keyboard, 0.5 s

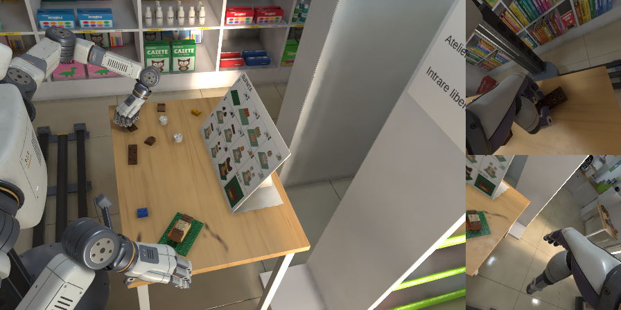R -67 768 357, 0 100 0, 97 0 25, 96, tips 15 -12 123, 21 106 124, 4 106 125, -13 107 122, -28 104 102. L -287 1032 1094, 0 100 0, 74 0 67, 9, tips 17 -28 106, 18 -60 108, 6 -43 74, -10 -40 66, -22 -39 60. Base. Camera 1035, 9 72 68, 99 -12 0

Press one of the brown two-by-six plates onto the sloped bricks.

L> d1 r10 s3 x9 thumb 2 -11 -4 index 2 9 -3 middle 0 0 -6 ring 0 0 -5 little 0 -1 -3
